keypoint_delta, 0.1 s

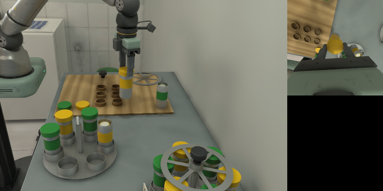R -45 349 853, 0 100 0, 47 1 -88, 53. Base. Camera 1414, 2 47 88, 100 -5 0

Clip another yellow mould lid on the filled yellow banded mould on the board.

R476487455506500491497499508
